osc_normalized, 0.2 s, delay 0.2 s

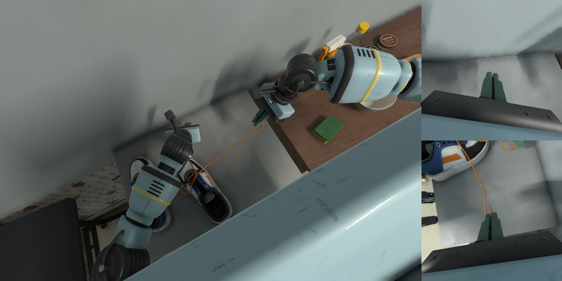R 482 -272 130, 10 46 -88, 98 -20 0, 3. L 650 -86 64, 56 -37 -74, -52 -85 3, 2. Base. Camera 307 -37 744, 33 -11 -94, -59 -80 -11

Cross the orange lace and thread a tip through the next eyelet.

[0.000, 0.000, 0.000, 0.000, 0.000, 0.000, 0.89, 0.049, -0.028, -0.079, 0.008, 0.007, -0.002, 0.70, 0.000, 0.000, 0.000]
